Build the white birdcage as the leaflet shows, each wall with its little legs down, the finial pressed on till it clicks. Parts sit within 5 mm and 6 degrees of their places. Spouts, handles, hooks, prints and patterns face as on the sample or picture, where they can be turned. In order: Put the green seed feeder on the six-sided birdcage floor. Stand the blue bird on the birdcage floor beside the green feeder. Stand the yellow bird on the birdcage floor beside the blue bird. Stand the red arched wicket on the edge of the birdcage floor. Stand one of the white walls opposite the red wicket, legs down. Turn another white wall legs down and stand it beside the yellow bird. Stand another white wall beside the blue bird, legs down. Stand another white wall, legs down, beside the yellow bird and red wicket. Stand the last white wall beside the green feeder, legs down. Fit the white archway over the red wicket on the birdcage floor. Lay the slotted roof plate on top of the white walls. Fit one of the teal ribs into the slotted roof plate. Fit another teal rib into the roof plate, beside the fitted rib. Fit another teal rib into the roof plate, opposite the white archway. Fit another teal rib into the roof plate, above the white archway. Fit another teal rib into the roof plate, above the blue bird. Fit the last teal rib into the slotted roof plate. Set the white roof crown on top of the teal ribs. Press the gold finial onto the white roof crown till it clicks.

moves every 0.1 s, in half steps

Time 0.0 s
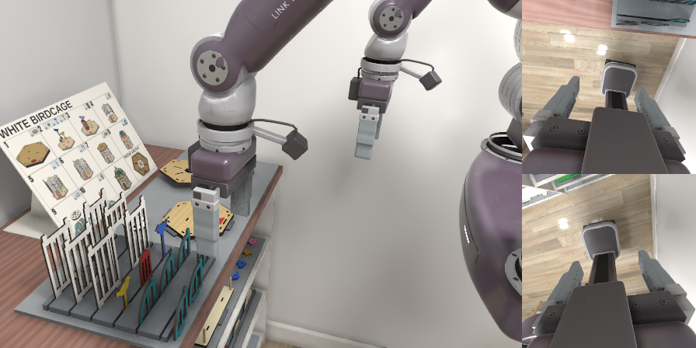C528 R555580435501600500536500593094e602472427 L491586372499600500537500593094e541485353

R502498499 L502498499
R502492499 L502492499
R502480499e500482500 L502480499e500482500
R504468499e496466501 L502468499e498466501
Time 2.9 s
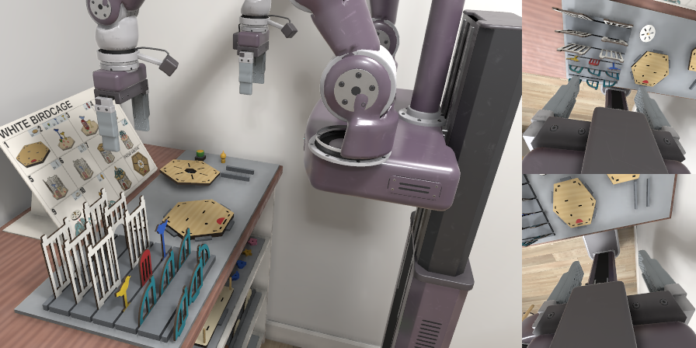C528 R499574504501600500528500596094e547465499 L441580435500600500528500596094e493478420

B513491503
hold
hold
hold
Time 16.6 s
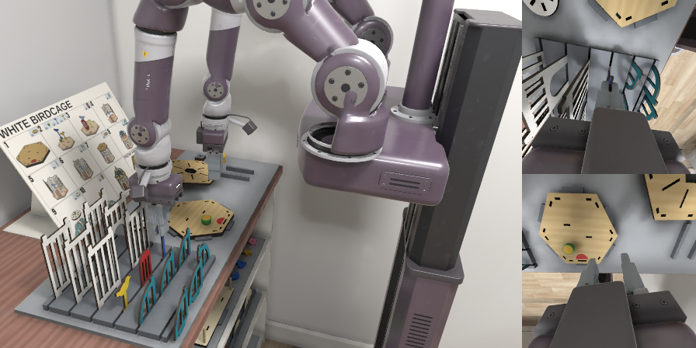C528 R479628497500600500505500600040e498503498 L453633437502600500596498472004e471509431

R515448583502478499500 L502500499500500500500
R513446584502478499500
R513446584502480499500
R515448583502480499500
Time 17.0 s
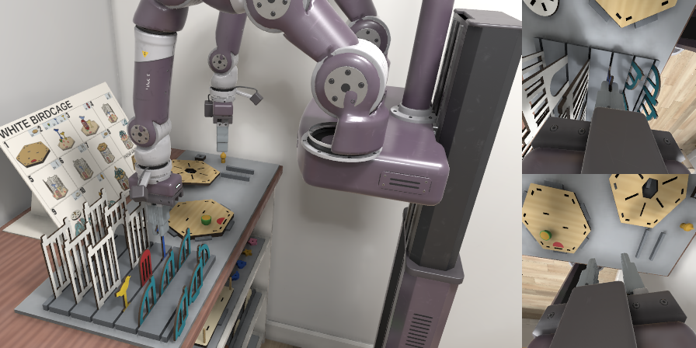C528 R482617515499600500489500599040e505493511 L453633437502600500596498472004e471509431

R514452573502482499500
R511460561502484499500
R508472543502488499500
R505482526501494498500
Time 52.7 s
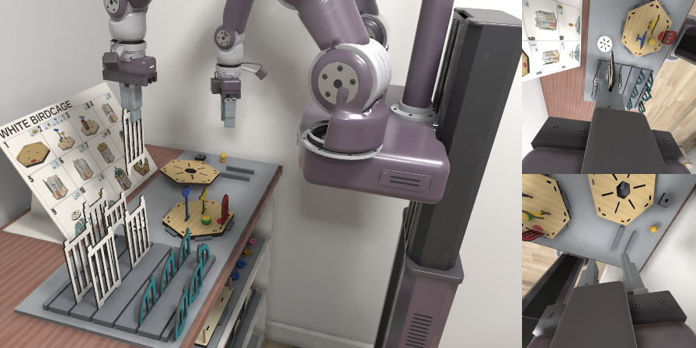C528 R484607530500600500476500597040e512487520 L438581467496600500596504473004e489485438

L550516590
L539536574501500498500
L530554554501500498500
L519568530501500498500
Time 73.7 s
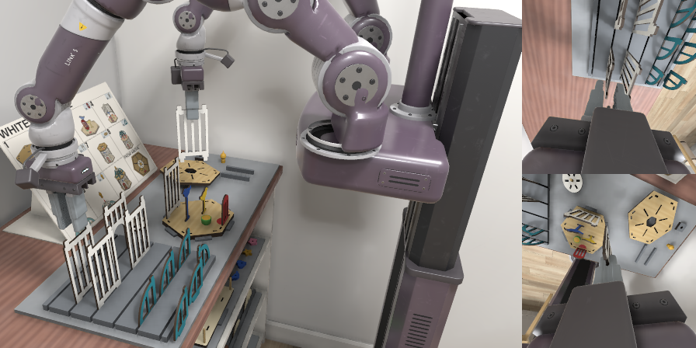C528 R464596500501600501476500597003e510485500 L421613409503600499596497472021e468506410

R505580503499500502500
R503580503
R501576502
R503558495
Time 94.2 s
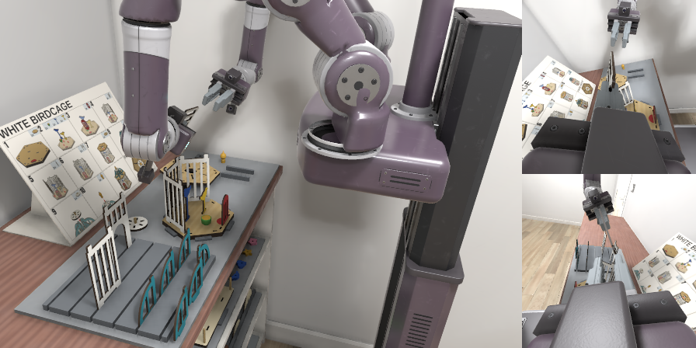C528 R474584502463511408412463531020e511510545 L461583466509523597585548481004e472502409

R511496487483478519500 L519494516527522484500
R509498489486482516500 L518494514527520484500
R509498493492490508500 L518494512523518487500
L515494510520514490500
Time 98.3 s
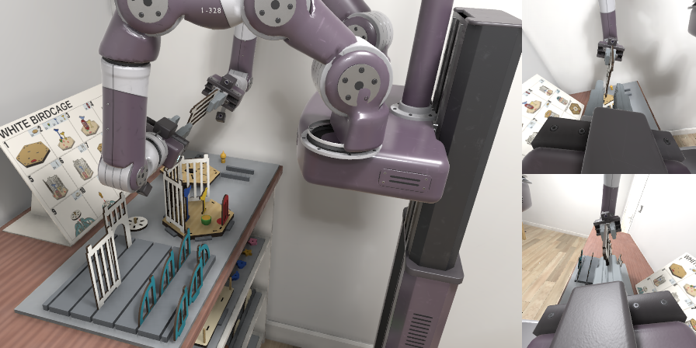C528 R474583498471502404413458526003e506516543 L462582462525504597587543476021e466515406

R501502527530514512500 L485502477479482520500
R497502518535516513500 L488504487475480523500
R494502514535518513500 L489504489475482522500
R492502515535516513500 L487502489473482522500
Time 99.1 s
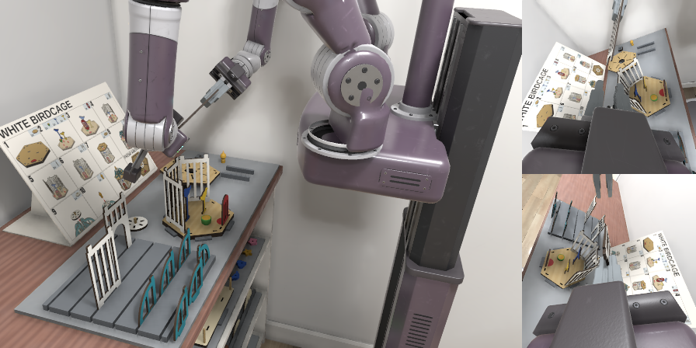C528 R471585506446541426429431514003e518495537 L456584455490543590575562479021e479494404

R494500516540512508500 L488502487470484521500
R494500516540510508500 L486502487470484521500
R497500518539510506500 L487500485468486519500
R497500518541510505500 L487500485468486519500
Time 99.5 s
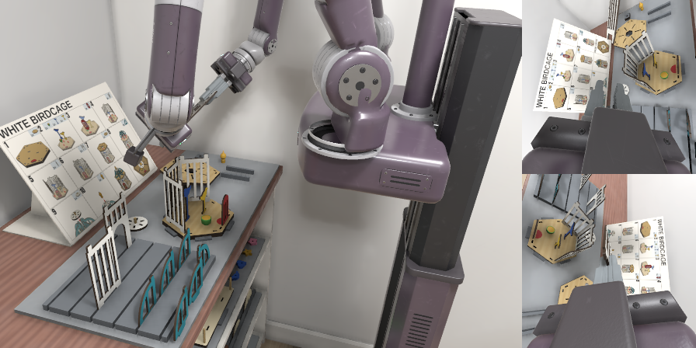C528 R470585510438557446433426498003e523487529 L453585452472559576568568472021e488485409

R497500518540508503500 L489500484468486519500
R497498518540508501500 L489500484467486517500
R497498518542508501500 L487500485465488516500
R498498517542506501500 L487498483465488516500
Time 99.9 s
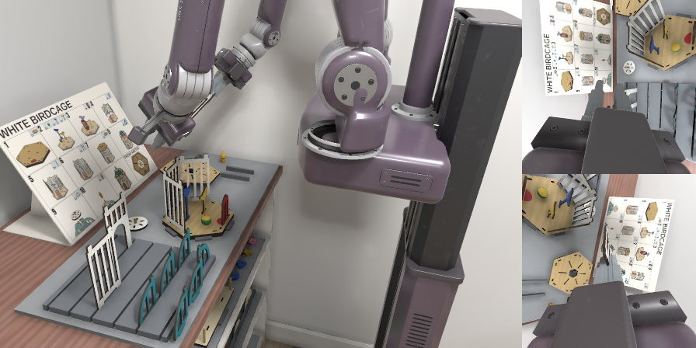C528 R468586514434569470434428479003e529481519 L450586449457571556562568461021e498480414

R497496518541506499500e518492476 L489498482465488516500e540488524
R498496517541506497500e526490460 L488500478466486513500e519494516
R498496515542506495500 L484504473465484508500
R503494510540502489500e525496462 L483510461466482499500
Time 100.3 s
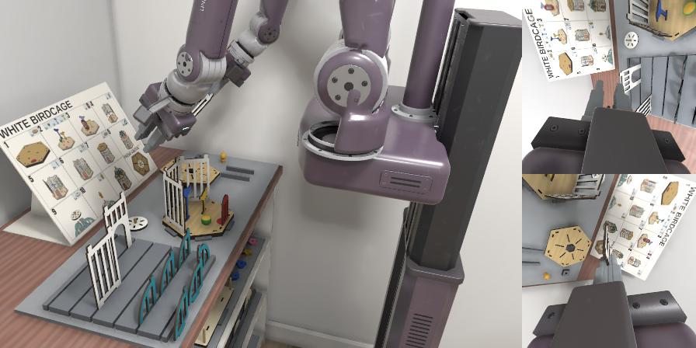C528 R468586518435576495432439460003e535480510 L446586444445578531560562450021e504478419

R511492501537500484500 L482516451472482489500
R520494482523494477500e510484475 L480526441480480479500e492508502
R527496461508488469500e493472483 L476530434488480470500e466518489
R529496455501486465500e486470487 L473534431491480467500e475508490
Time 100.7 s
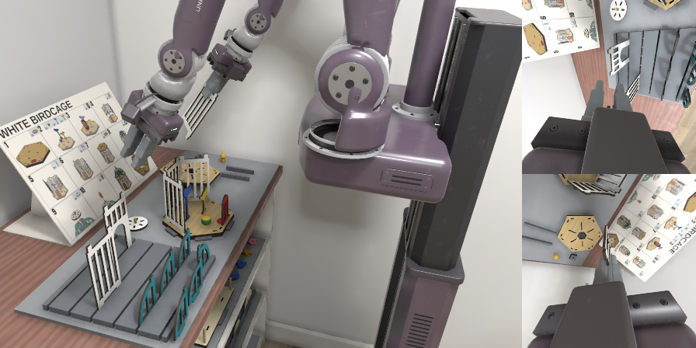C528 R472584514449586507425460447003e538476505 L442591433455589511575544451021e501481418

R528496451497486466500 L474536428492478465500
R532496450496486464500 L475532426494478464500
R534494449496486464500 L478530429495480466500
R535492453499486465500 L479532433497482466500
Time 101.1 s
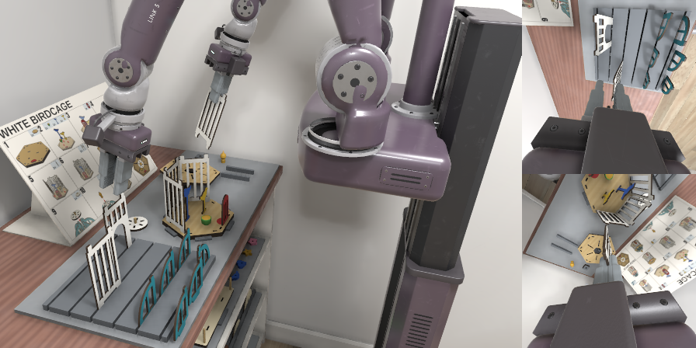C528 R478583504474596501423480439003e536472502 L437599418480598502590519462021e490487414

R533496455501486465500e492500492 L480534437497482466500e426542473
R529516461500486469500 L486546448496486472500
R522540469501488473500 L490556463497490480500
R516562483500494484500 L495548481
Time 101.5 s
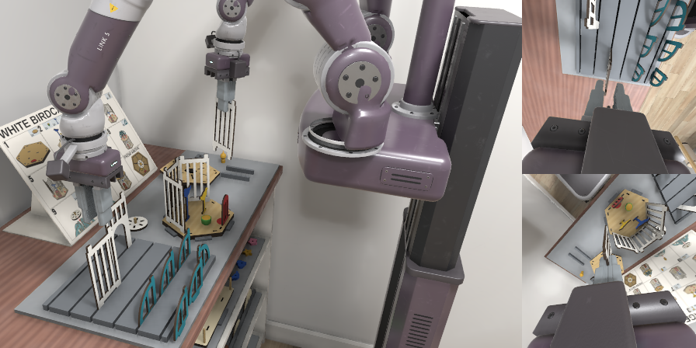C528 R484587495497600501427498431003e529475498 L433609407502600500596498472021e476498409

R507576496498498494500 L500532494
R505582503 L504514501
R503582503
R501580504 L502498501500498500500
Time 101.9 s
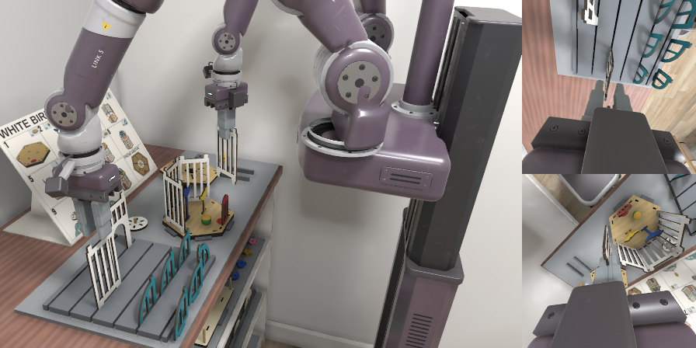C528 R485605494501600500428501430003e517486497 L433614407502600500596498472021e474502408

R499576502
R495558497 L502498499500500500500
R492538494
R492520492
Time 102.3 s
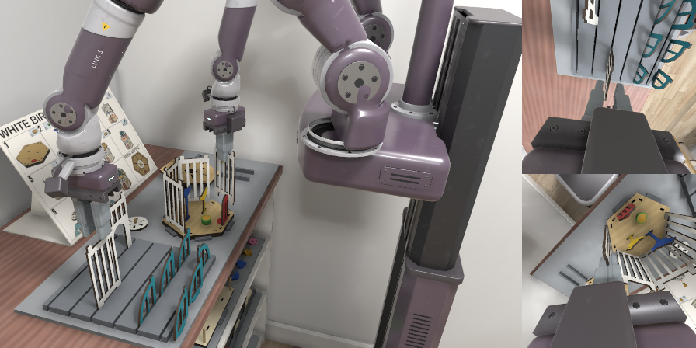C528 R484618493501600500428500430003e509496496 L432614406503600500596497473021e474502408

R492510492501500502500
R496504495
hold
hold
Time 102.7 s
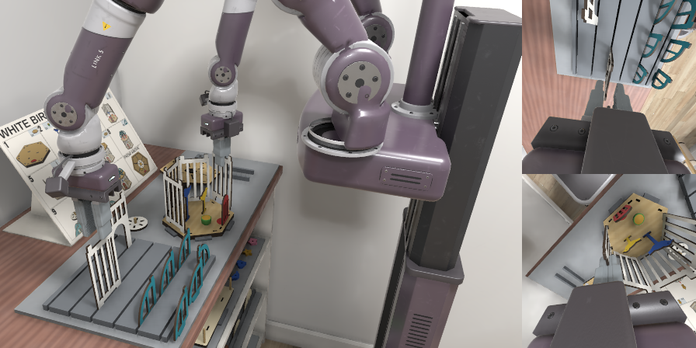C528 R483620492500600500428500430003e508497495 L433614406503600500596497473021e474502408

hold
hold
hold
R503498503 L502498501
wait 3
R500500500
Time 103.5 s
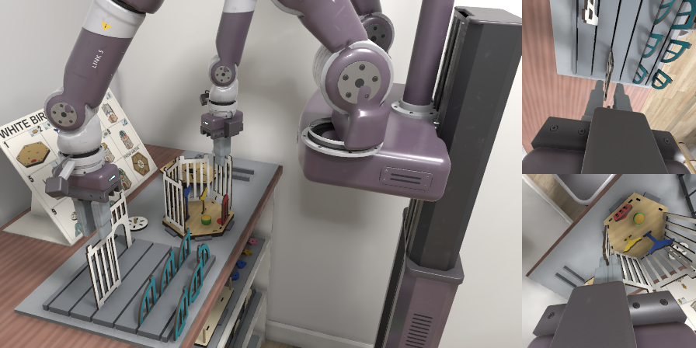C528 R483620492500600500428500430003e508497495 L433614407503600500596497473021e474502408

R498502499
R498506499
R499506498499498498500
R500506500
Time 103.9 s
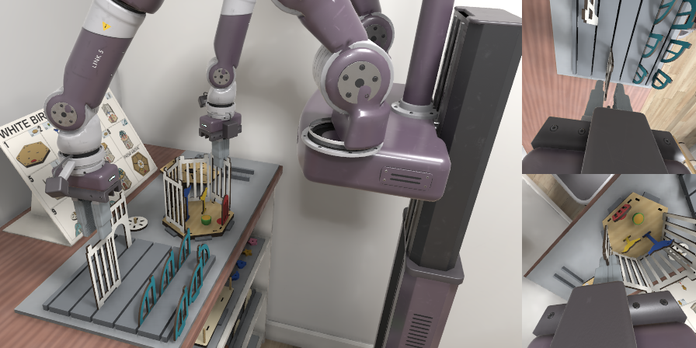C528 R482621492501600500429501430003e507498494 L433614406503600500596497473021e474502408

R500506500
R502506501
R502506501
hold
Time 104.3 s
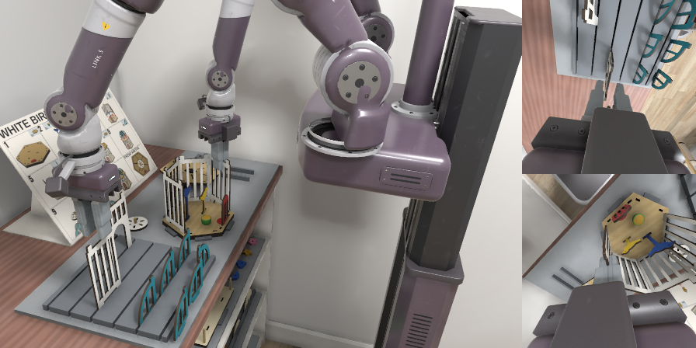C528 R482623492501600500429501430003e506500495 L433614406503600500596497473021e474502408

hold
hold
R504506501
R504512501
R502516501
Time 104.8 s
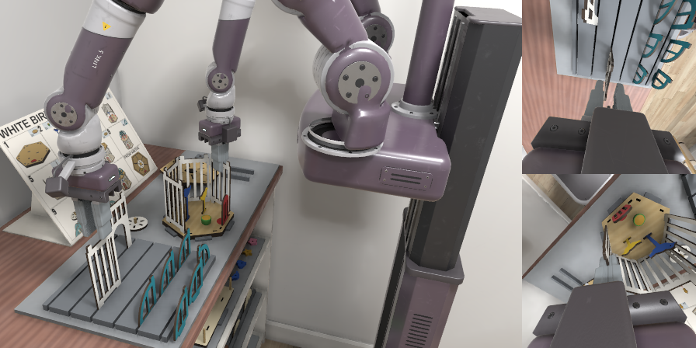C528 R482624492501600500429501430003e505501494 L433614406503600500596497473021e474502408

R502516501
hold
hold
R502506501
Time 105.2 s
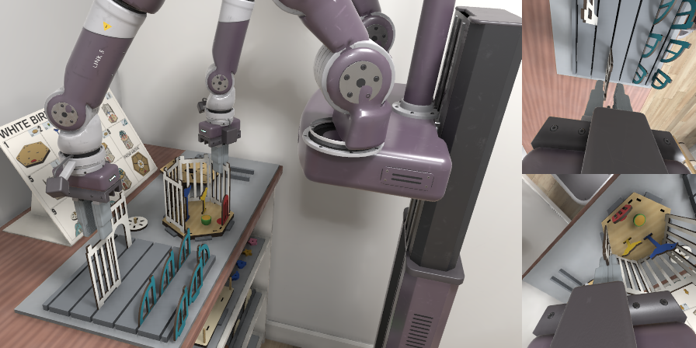C528 R482624492501600500429501430003e505501494 L433614406503600500596497473021e474502408

R502500501
hold
hold
hold
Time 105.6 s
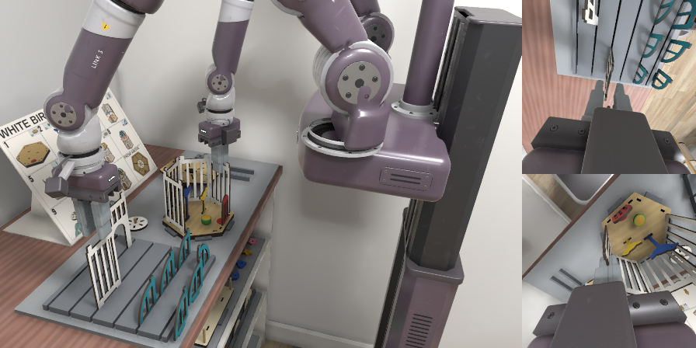C528 R482624492501600500429501430003e505501494 L433614406503600500596497473021e474502408

R502500501500500500517
hold
hold
R502498501
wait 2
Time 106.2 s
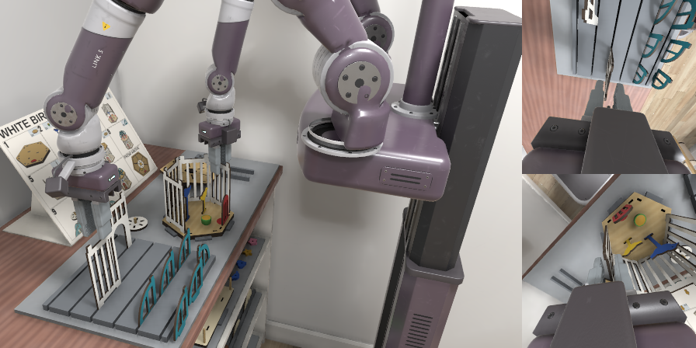C528 R482625492501600500429501430020e505501494 L433614406503600500596497473021e474502408

R502486501 L503508503498500501500
R502472501500502500500 L503520503
R504450507500510500500 L503530503
R504434515500522500500 L502536501499502502500
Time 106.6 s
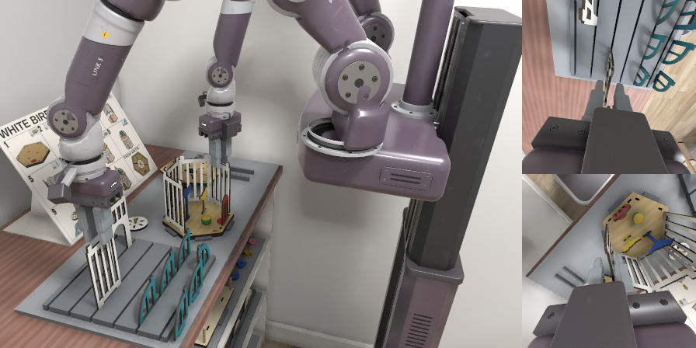C528 R482619492501600500426501432020e508496495 L433618407503600499596497473021e472505409

R504436530500546500500 L504532501
R506452544500570500500 L504524501500500500480
R505474555500582500500 L502512501
R503490557500584500500
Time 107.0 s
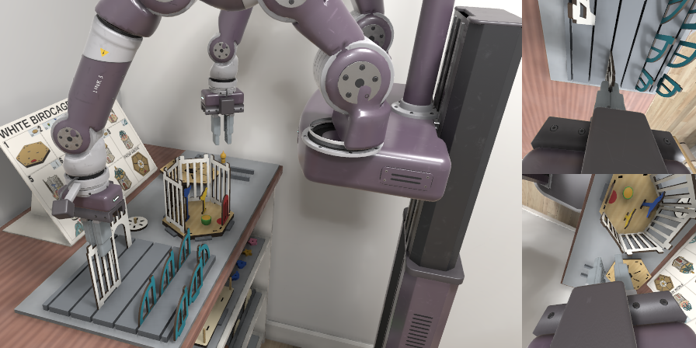C528 R482608501500600500404500473020e514488501 L433624407503600499596497472004e470509409

R505496557500584500500
R507498554502584499500
R507498554502586499500
R507496554500584500500
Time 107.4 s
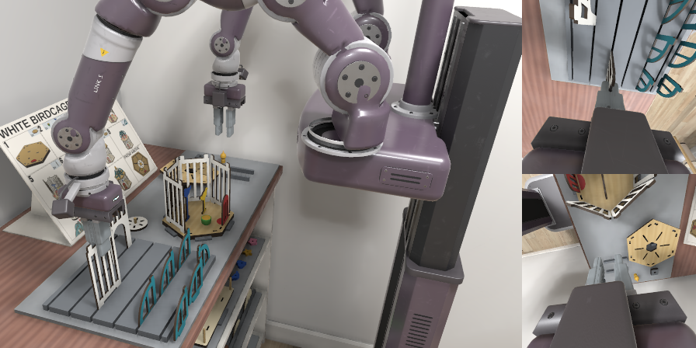C528 R483608513500600500407500537020e514488508 L433624407502600499596497472004e470509409

R505496555500584500500
R505498555502584499500
R507498554502582499500
R506496550501576502500 L502498499500500500500
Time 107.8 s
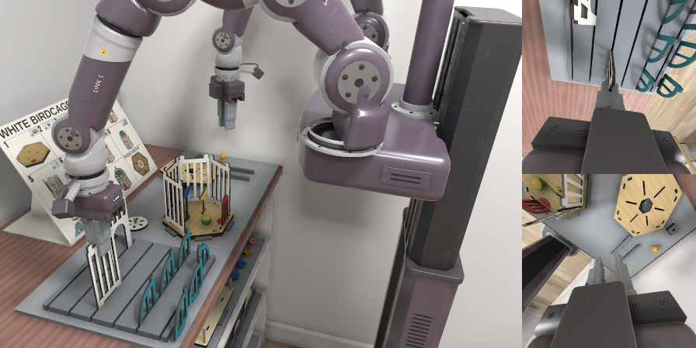C528 R484608525500600500448501585020e515488515 L433624407502600498596497472004e470509409

R504496536501556502500
R504498522502534499500
R503498510502518499500
hold
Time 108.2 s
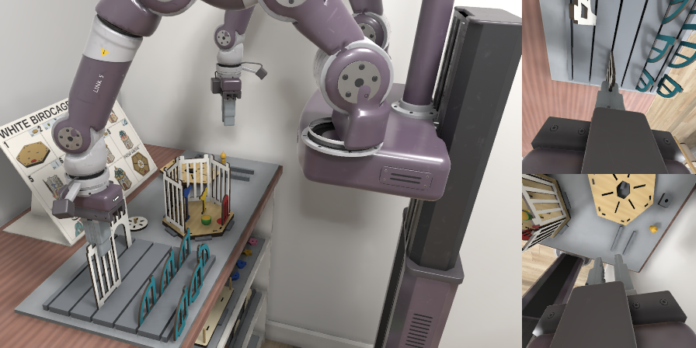C528 R484607530500600500476500597020e516489518 L433624407502600499596498472004e470509409

hold
hold
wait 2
R504500499
hold
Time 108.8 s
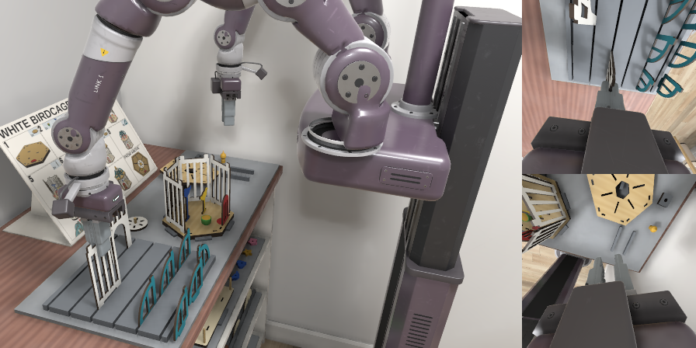C528 R484607530500600500476500597020e516489518 L433624407502600498596498472004e470509409

hold
hold
L502486501
L502472501
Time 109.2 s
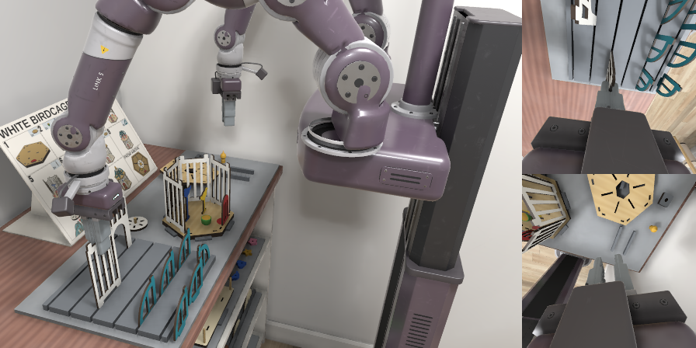C528 R484607530500600500476500597020e516489518 L433622407502600498596498472004e471508409

L505448505500504500500
L514432513500508500500
L528432534500520500500
L546442554502532499500
